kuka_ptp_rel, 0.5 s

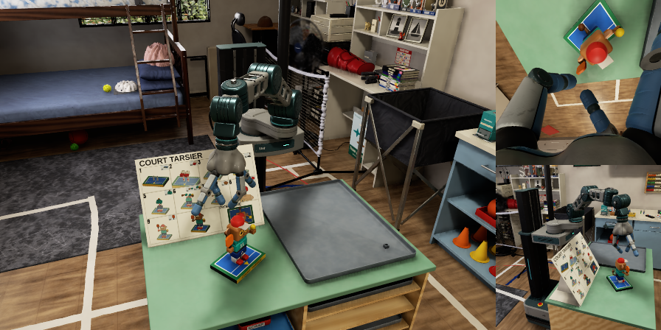R joints -22 64 48 51 -8 72 -69, 633 -290 255, 15 -7 -99, 81 58 8, 15, tips 0 -17 157, 123 0 139, 0 17 157, -123 0 139. Torso joints 583. Base. Camera 1481 -499 839, -84 27 -47, 31 95 0

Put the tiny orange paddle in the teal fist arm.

PTP_REL {A1 -14.75, A2 20.64, A3 -8.44, A4 14.41, A5 -6.44, A6 -19.00, A7 -0.60}
GRIP(14.7)
